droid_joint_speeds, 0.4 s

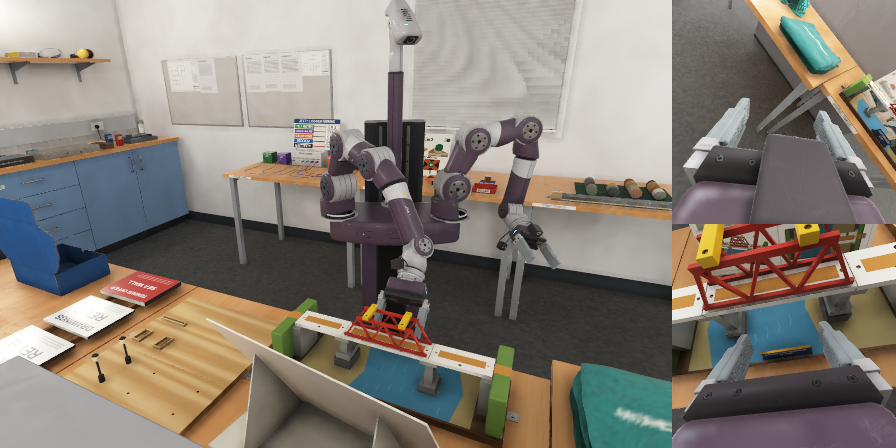R joints -37 24 66 54 -87 40 -50, 553 3 72, 73 -26 -63, -33 -94 0, 93. L joints 100 21 47 121 -82 -67 13, 221 444 107, 89 22 -41, 37 -86 36, 94. Torso joints 649. Base. Camera 1389 -23 651, -93 -12 -35, -12 99 -3

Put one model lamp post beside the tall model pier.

[0.28, -0.67, -0.13, 0.58, 0.11, -0.31, -0.51, 0.30, 0.00, 0.00, 0.00, 0.00, 0.00, 0.00, 0.00, 0.00, 0.000, 0.000, 0.000, 0.000]
